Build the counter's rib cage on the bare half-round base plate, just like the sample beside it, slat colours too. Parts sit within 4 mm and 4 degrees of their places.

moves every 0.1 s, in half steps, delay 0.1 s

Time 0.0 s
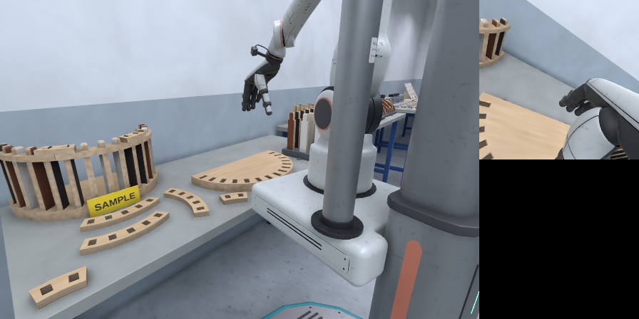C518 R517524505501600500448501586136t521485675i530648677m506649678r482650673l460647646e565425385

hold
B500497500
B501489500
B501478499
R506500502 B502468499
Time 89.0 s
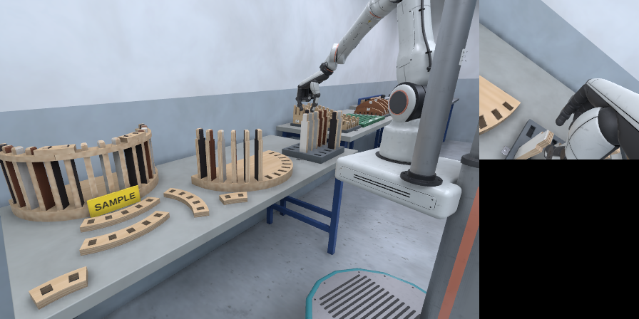C518 R588535583500600500430500571024t521535676i521599678m509562605r486557594l470556585e631429469

R500498496500500500500
hold
hold
hold
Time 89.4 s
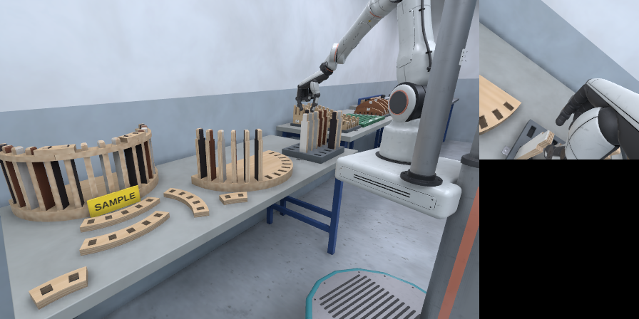C518 R588534583500600500429500571024t521535676i521599678m509562605r486557594l470556585e631429469

R500512500
R499526502t501507499i501493499m500500499r500500499l500500499
R499538502t500502500i500498500m499500500r500500501l500499500
R502540501t501503500i501497500r499500500
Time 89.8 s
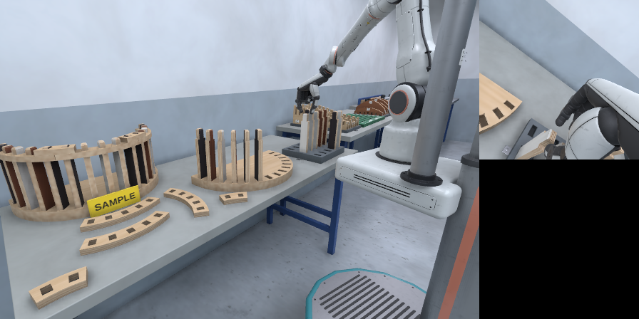C518 R588538583500600500429500570019t521538676i522595677m509562605r486557593l470556584e631429470

R503536499t501510498i501490498m500500497r500500497l501500497
R503526499t500502500i499497500m500500501r500500501l501500500
R501514496t500506501i500494501r500500501
Rt500499500i499500500m500500502
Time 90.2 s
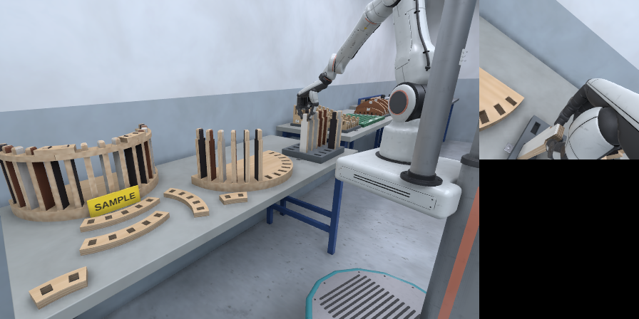C518 R588546584500600500429500570011t522544675i522591677m509561604r486557593l470555584e630430474

R501498498t501514497i502486496m500501497r500501497l500501497
Rt500501500i500497500m500501500r500500501l500501500
Rt500501500i500499500r500500501
Rt501511497i502489497m500500498r500500498l500500499
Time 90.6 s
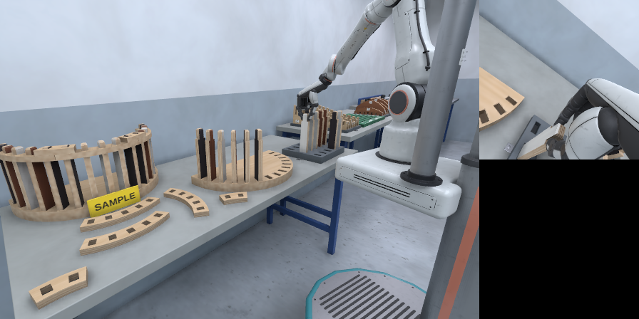C518 R588546584500600500429500570008t522545676i522588678m509562604r486557593l470556583e630430474

Rt502523492i504478492m500500495r500500496l501500496
Rt502525491i504476491r500500496
R501494498t502526491i503476491m500500496r500500496l501501496
R501480498t502525492m500500496r500500496l501501497
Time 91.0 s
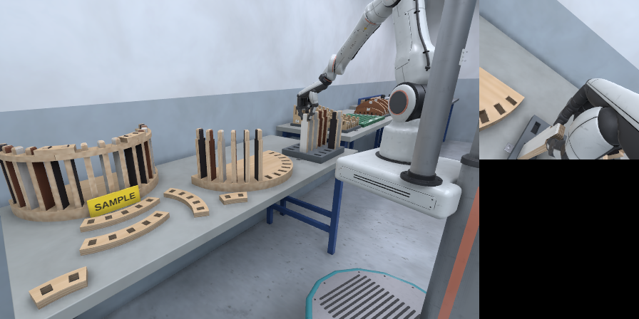C518 R588546583500600500429500570006t522547675i523586677m509562600r486557589l470556580e630430474

R501462498m500500496r500501496l501501497
R501440496m500500496r500501496l500501497
R500430489m500500496r500501496l500501497
R489438477m500500496r499501496l500501497
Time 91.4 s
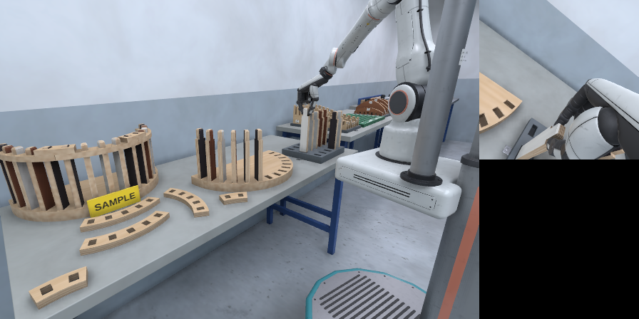C518 R588537583500600500429499571006t522547676i522586677m509563595r486558584l470558576e631429470

R477458459498502499500m500500496r499501497l500501497
R464480437498504499500m500501496r499501497
R452494422500506500500
R446502411500506500500r500502499
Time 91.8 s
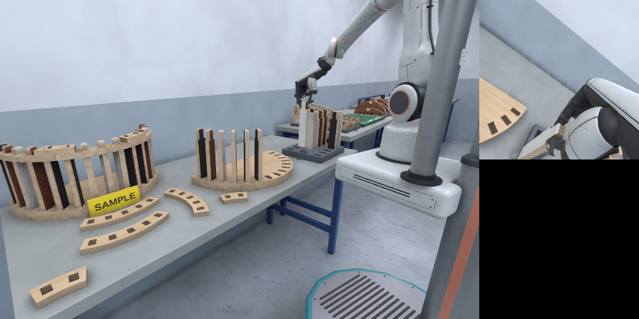C518 R582529573500600500431500572006t522548676i522586677m509563590r486559580l469559573e632426460

R445502409498506499500
R445502407498506499500
R443500406497506501500
R443500406497506501500
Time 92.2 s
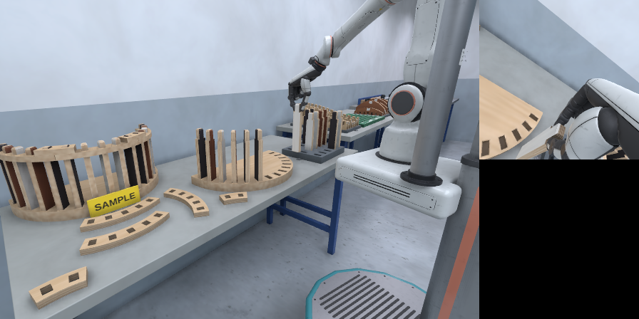C518 R569530553500600501435500576006t522548676i522586677m509564589r486560580l469559573e635425445

R445502409497506501500
R445502409497506501500
R445500409497506501500
R443500408497506501500
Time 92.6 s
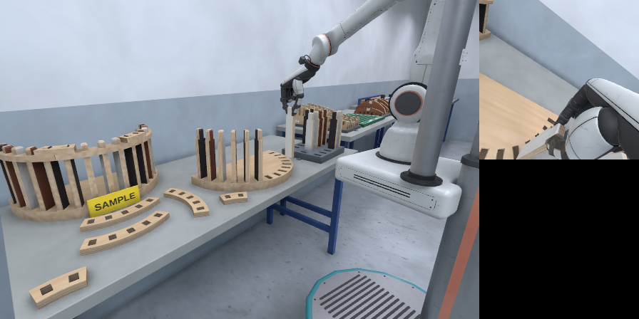C518 R556530532500600501438499579006t522548676i522586677m509564589r486560580l469559573e641425436

R445502409497506501500
R443502408497506501500
R446502411496506500500
R447502418496506499500
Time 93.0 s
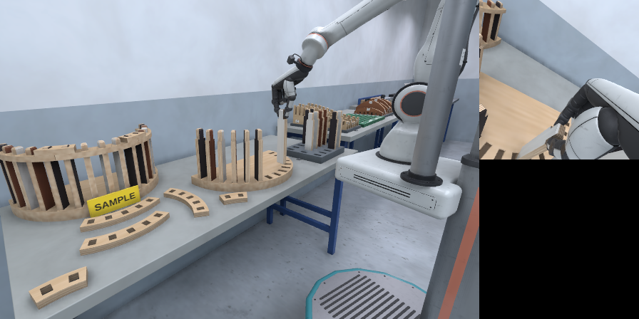C518 R543530512500600502442499581006t522548676i522586677m509564589r486560580l469559573e648426435

R456502430496506499500
R467500447497504501500
R481500465497502501500
R491500484
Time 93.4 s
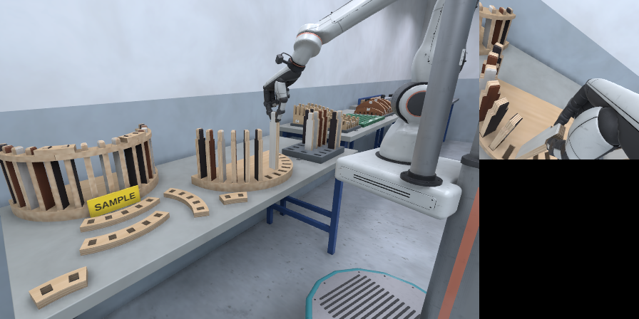C518 R534530498500600502445499583006t522548676i522586677m509564589r486560580l469559573e647426439

hold
hold
hold
hold
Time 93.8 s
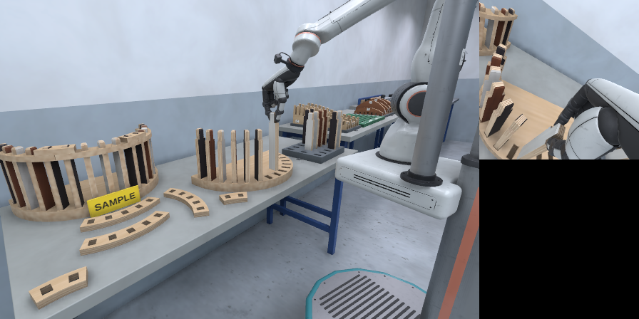C518 R533531496500600501445500584006t522548676i522586677m509564589r486560580l469559573e646426439

hold
R504498501
R503498503
hold
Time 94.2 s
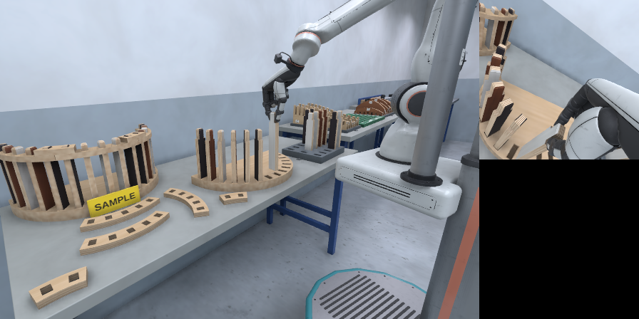C518 R533531497500600500445500584006t522548676i522586677m509564589r486560580l469559573e647426439

hold
hold
R497502497
R492504493
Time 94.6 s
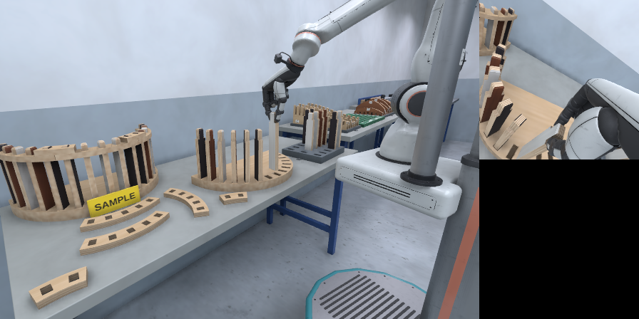C518 R533531497500600500445500584006t522548676i522586677m509564589r486560580l469559573e646426439

R488508491
R486510491
R488514491501502503500
R490516492
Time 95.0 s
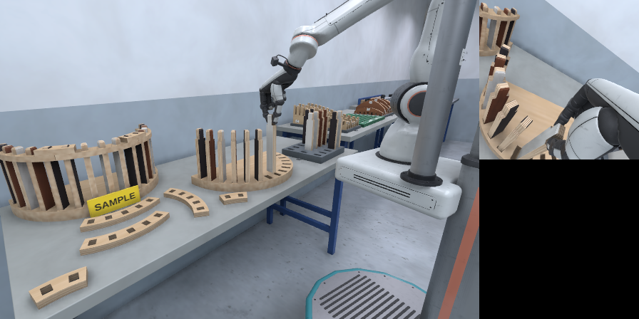C518 R530533495500600501445499584006t522548676i522586677m509564589r486560580l469559573e644425441

R494516493
R495512496
R500512500
R502512501
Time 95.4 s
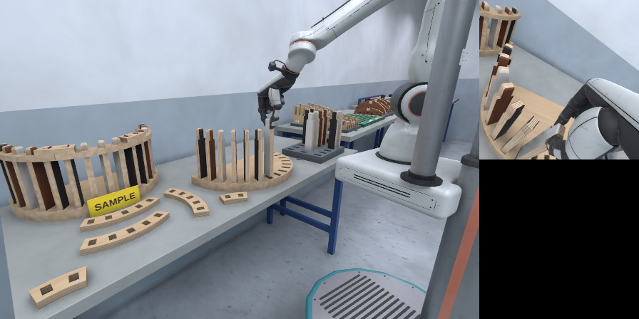C518 R528537493499600501446499584006t522548676i522586677m509564589r486560580l469559573e641425442

R502514501
R502514501
R502516501
R502516501
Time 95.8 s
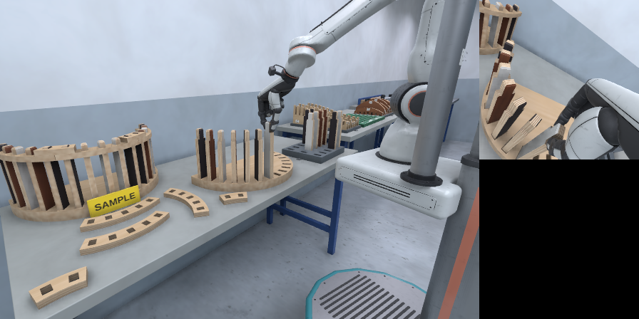C518 R528540493499600501446499584006t522548676i522586677m509564589r486560580l469559573e639425442

R503510499
hold
hold
Rt504525491r499501499
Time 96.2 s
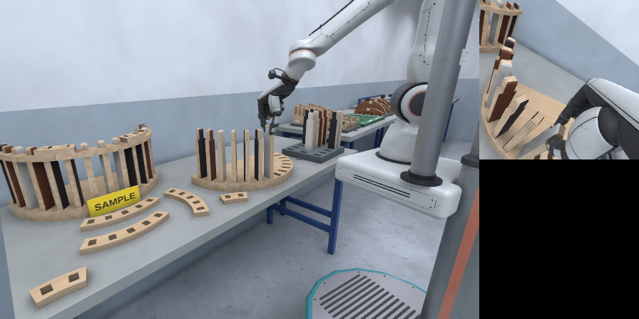C518 R528542493499600501446499584006t522548676i522586677m509564589r486560580l469559573e637425443

R502500501
R502508501
R502516501t502519494i503482494
R502516501t501506498i501494498
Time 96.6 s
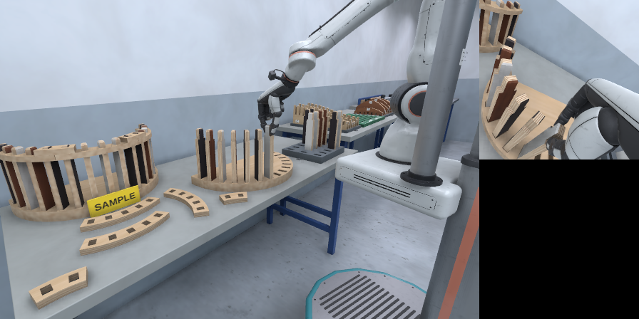C518 R528544493499600501446499584006t522548676i522586677m509564589r485561580l469559573e637425443

R502510501t500499500i500501500
R504506501t500499500i500501500
Rt500498500i500501500
Rt500498500i500502500
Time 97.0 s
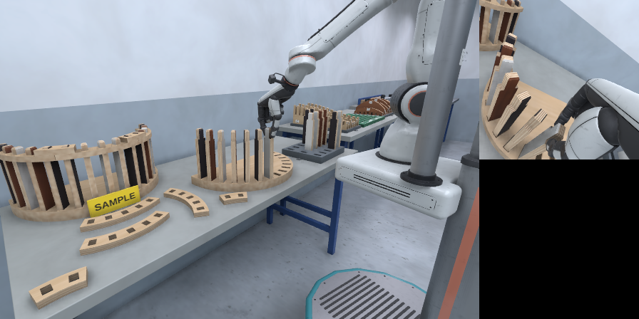C518 R528546493499600501446499584009t522545676i522589677m509564589r485561580l469559573e635425443

R502500501t500493500i500506500m500499502r500499502l500499502
Rt500491500i500509500m500500503l500499504
Rt500492501i500506501m500498510r500498508l500498504
Ri499503501m500500508r500499506l501498508
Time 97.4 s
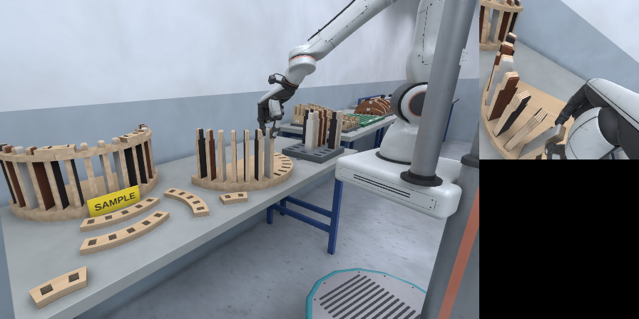C518 R528546493499600501446499584021t522538676i522596677m509563592r485559582l469558575e635425443

R502496501m499500509
R502484501m499500507r500500503l501499506
R502466501m500499505r500500503
R502446501i500500499m500500503r500500503
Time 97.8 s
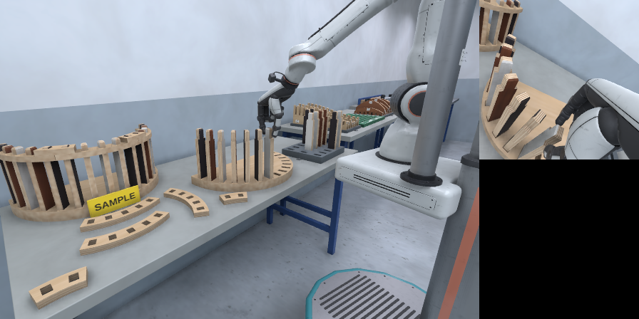C518 R528544493499600501446499584024t522535677i521598678m509562603r485558589l469556583e636425443

R505436504r500500503l501500501
R515448516500498500500
R526466533m500500501r500499502
R539486555498496499500i500500501
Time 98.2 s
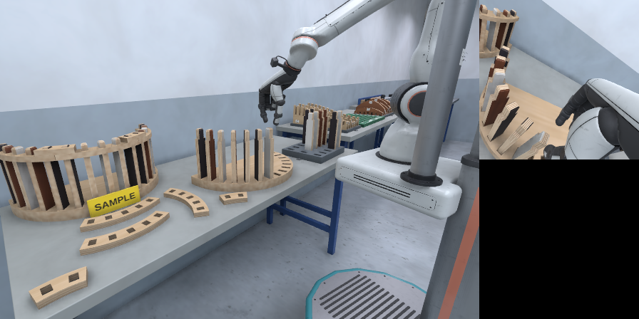C518 R530532496499600501445498584024t522535677i522598677m509562605r486558592l470556584e643425441

R550498572r500499501
R557500581500496500500
R560500585502494501500r500500501
R560500585503494499500
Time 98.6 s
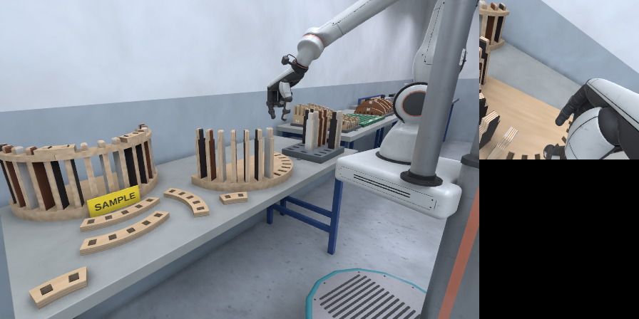C518 R541532512499600499442500582024t522535677i522599679m509562605r486557593l470556584e646426437

R561502587503496499500
R562502585502496501500
R564502586503494499500
R561500587503494499500
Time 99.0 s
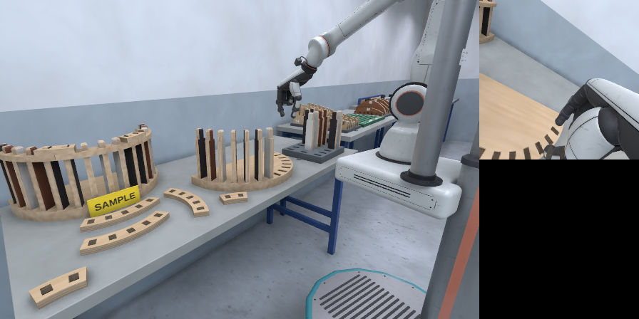C518 R555532531499600499439500579024t522535677i522599679m509562605r486557594l470556584e642425436

R559500586503496499500
R560500585503496499500
R562500585503494499500
R560502585503494499500
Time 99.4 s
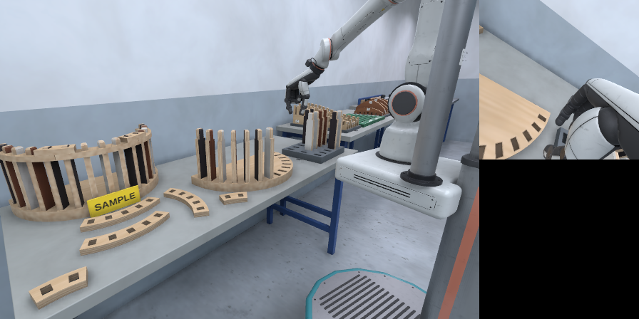C518 R568533550499600499436500577024t522535677i522599679m509562605r486557594l470556584e636425442

R561502587503496499500
R561500587503496499500
R562500585503494499500
R560500585503494499500
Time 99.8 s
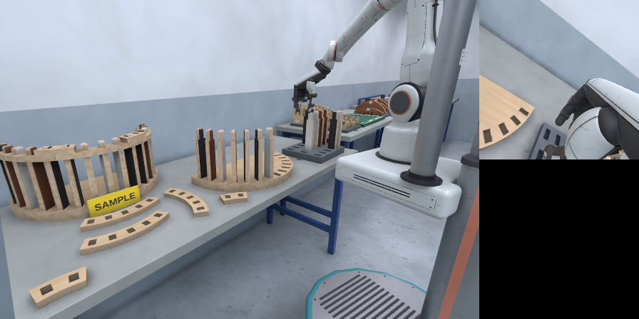C518 R581533569499600499433500574024t522535677i522599679m509562605r486557594l470556584e632426455

R558500584503496499500
R553500575503496499500
R546500564
R536498548502498501500
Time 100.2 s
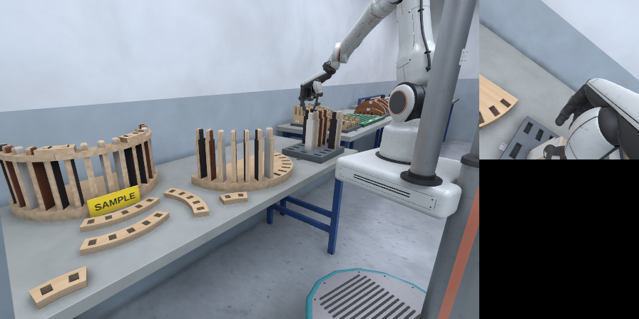C518 R594534587500600499430500571024t522535677i522599679m509562605r486557594l470556584e632429470

R522498527
R510498512
hold
R501498498501500498500
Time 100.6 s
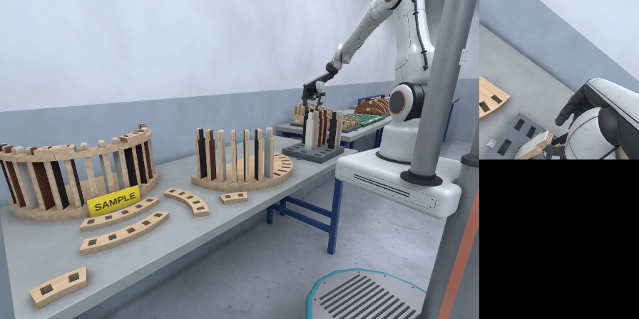C518 R598534593499600500429500571024t522535677i522599679m509562605r486557594l470556584e633431477

hold
hold
hold
hold
R500498496
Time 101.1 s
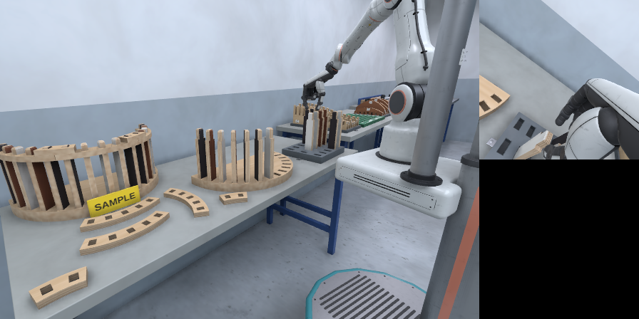C518 R598534593500600500429500571024t522535677i522598679m509562605r486557594l470556584e633431477

hold
R500498496
hold
hold
hold
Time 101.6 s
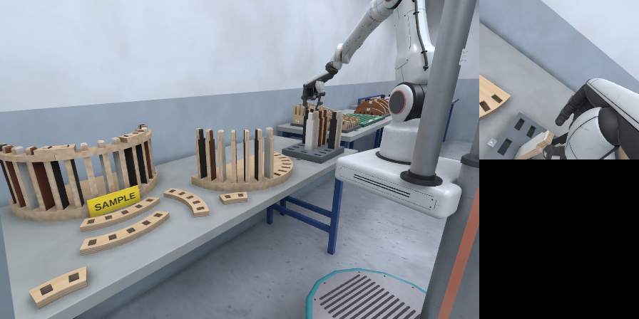C518 R598534593500600500429500571024t522535677i522598679m509562605r486557594l470556584e633431476

R500512500t500502499i500497499
R500528500t500508498i500491498m500500498r500500498l500500498
R500540500t500502500i500497500m499500500r500499500l501500500
R500540500t500507499i500493499m500500498r500500498l500500498
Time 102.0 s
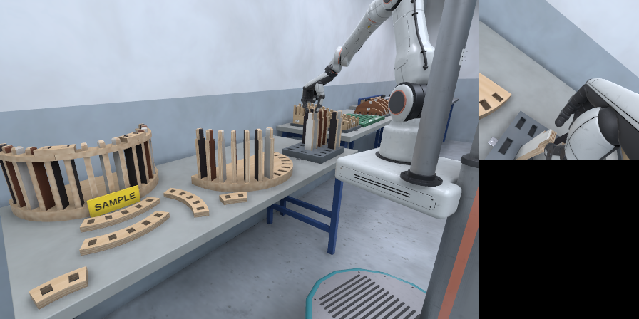C518 R598538593500600500429500570017t522539676i522593677m509562604r486557593l470556584e633432478

R501536498t499498501i499501501m500500501r500500501l500500501
R501530498t500503501i500495501l500500501
R503514499t500507501i500497501
R501502498t500504500i500494499
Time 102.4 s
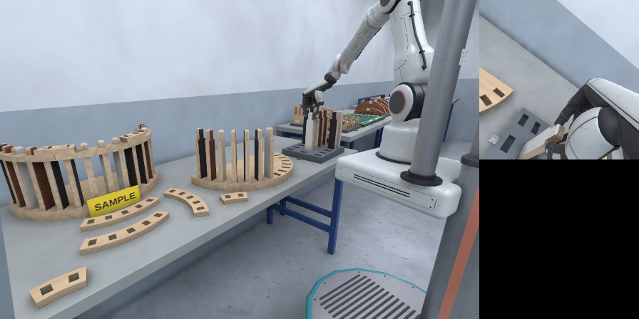C518 R598546593500600499429501570014t521541677i522591679m509561605r486557593l470556584e632433481

Rt499505500i500495500
Rt500506498i501491498r500500499l501500499
R501498498t502518495i503482495m500500496r500500496l501501497
Rt503526491i504475490l501501496
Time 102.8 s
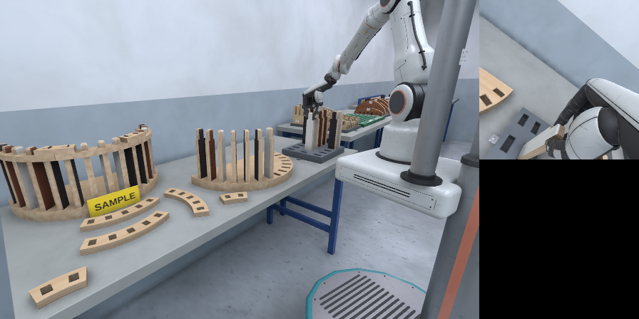C518 R597546593500600500429500570007t521545677i522586679m509562605r486557593l470556584e632433481

Rt502522493i503479492m500500495r500500496l501501496
Rt502521494i503479493m500500495r500500496l501501496
R501494498t502520494i503481494r500501496
R501480496t502519494m500500496r500501496l500500497
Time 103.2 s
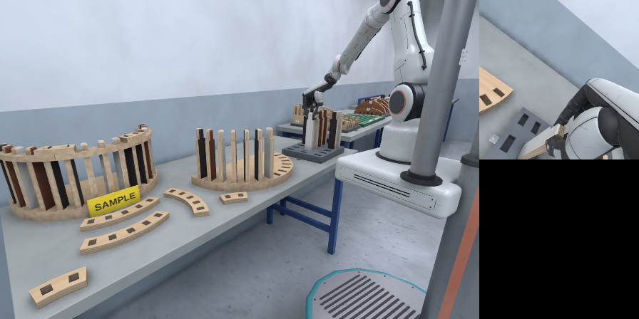C518 R598546593500600500429500570006t521546676i522585678m509562598r486557587l470557579e632433481

R501462496t502518495i503482494m500500496r500501496l500500497
R501440496t502516495i503484495m500500496r500501496l500501497
R499426491t502515496i503485496m500500496r500501496l500501497
R489438477t502514496i502486496m500500496l500501497
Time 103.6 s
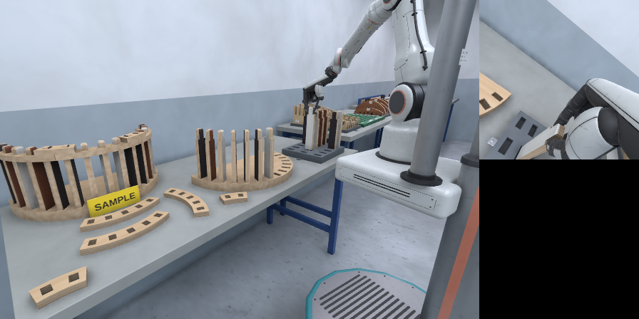C518 R598537593500600500429500571006t521546676i523586678m509562594r486558583l470558575e633432478

R477460459t501513497i501487496m500501496r499502498l500501498
R462482437t501511497i501488496
R451494420t501510497i501489496m500501498r499502499
R445500409t501510497i501491497r500502499
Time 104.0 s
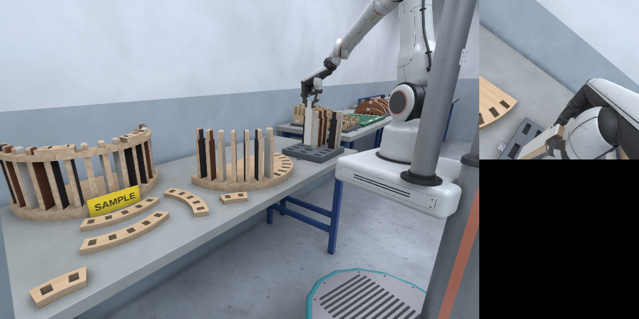C518 R591529583500600500429500571007t521546677i522586678m509563589r486560580l469559573e632428468

R443500406
R443502406t502514496i502487496
R443502406t502517495i503484495
R445500407t502518495i503483495
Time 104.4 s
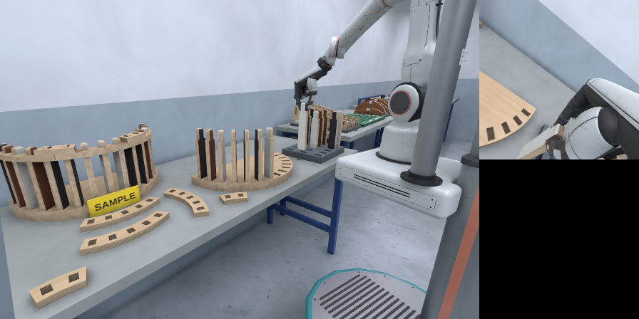C518 R578530562500600501429500571007t522546676i522586678m510564589r486561580l469559572e633425451

R445500409
R443502406
R443502406t502516495
R445500409t502514496i502484495
